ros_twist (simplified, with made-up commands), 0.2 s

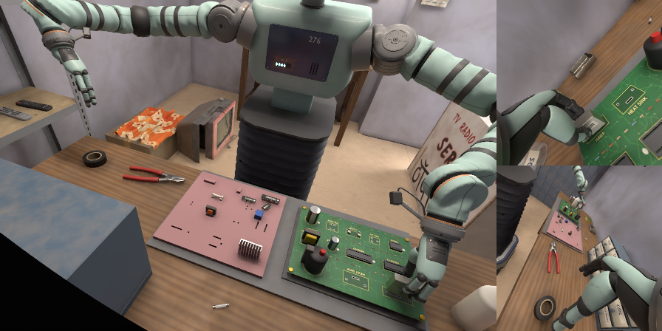R 399 -500 201, -1 0 -100, 51 86 0, 81, tips 13 -10 103, 18 89 104, 3 90 105. L 544 348 70, 0 0 -100, -100 0 0, 11, tips 12 -26 104, 20 -49 105, 5 -51 105. Camera 888 86 525, -76 -18 -62, -32 94 11

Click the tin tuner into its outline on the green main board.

right_twist: {linear: {x: 0.000, y: 0.000, z: 0.000}, angular: {x: 0.00, y: 0.00, z: 0.00}}
right_gripper: {position: 0.081}
right_thumb: {thumb_x: 0.000, thumb_y: 0.000, thumb_z: 0.000}
right_index: {index_x: 0.000, index_y: 0.000, index_z: 0.000}
right_middle: {middle_x: 0.000, middle_y: 0.000, middle_z: 0.000}
left_twist: {linear: {x: 0.005, y: -0.002, z: -0.003}, angular: {x: 0.00, y: 0.01, z: 0.04}}
left_gripper: {position: 0.000}
left_thumb: {thumb_x: 0.000, thumb_y: 0.000, thumb_z: 0.000}
left_index: {index_x: 0.000, index_y: 0.000, index_z: 0.000}
left_middle: {middle_x: 0.000, middle_y: 0.000, middle_z: 0.000}
